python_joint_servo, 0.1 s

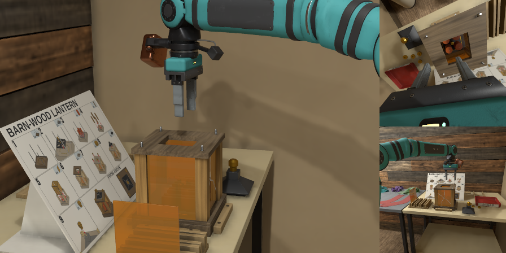R joints 23 7 81 0 91 -26, 680 -267 253, 0 -1 -100, -4 100 -1, 62. Camera 160 847 518, 40 -88 -24, -91 -41 -2
arm.servo_j([0.405, 0.131, 1.419, -0.005, 1.584, -0.447])
arm.gripper.move(0.062)

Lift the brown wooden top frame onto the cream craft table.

arm.servo_j([0.314, 0.073, 1.492, -0.005, 1.571, -0.426])
